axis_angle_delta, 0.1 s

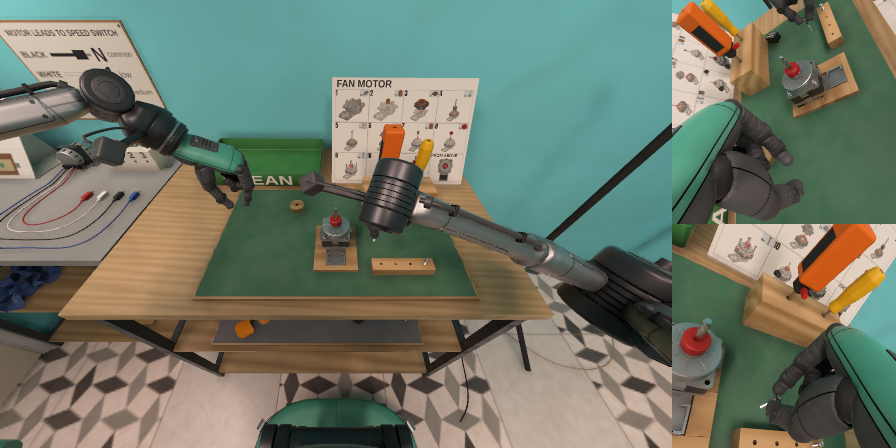R 448 -81 117, 9 -2 -100, 94 -33 9, 0, tips 15 34 124, 16 55 126, 6 43 71, -10 40 64, -21 39 58. L 486 199 154, 0 0 -100, -26 97 0, 7, tips 15 -31 125, 16 -62 126, 7 -44 74, -10 -40 66, -22 -39 60. Base. Head 0 39. Camera 148 0 455, 68 0 -74, 0 -100 0

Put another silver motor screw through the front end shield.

right position: 0.7 1.6 0.3; rotation: 0.01 0.03 -1.00 9.0; gripper: 0.0; thumb: 0.0 0.2 -0.1; index: 0.0 -0.2 -0.1; middle: 0.0 0.0 0.0; ring: 0.0 0.0 0.0; little: 0.0 0.0 0.0
left position: 0.0 0.0 0.0; gripper: 0.7; thumb: 0.0 0.1 0.0; index: 0.0 0.0 0.0; middle: 0.0 0.0 -0.1; ring: 0.0 0.0 0.0; little: 0.0 0.0 0.0
base: 0.0 0.0 0.0
